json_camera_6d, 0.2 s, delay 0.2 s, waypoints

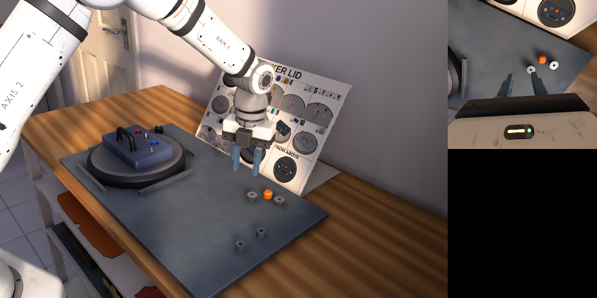R 51 43 879, -4 87 49, 93 22 -30, 38. Base. Camera 557, 3 -87 -48
{"arm": {"position": [0.051, 0.043, 0.879], "rotation": [0.371, -0.440, 0.818, 0.928, 0.216, -0.305], "gripper": 0.038}, "base": [0.000, 0.000, 0.000]}

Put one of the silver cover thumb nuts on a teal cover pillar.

{"arm": {"position": [0.126, 0.085, 0.868], "rotation": [0.039, -0.489, 0.871, 0.999, 0.042, -0.021], "gripper": 0.038}, "base": [0.000, 0.000, 0.000]}
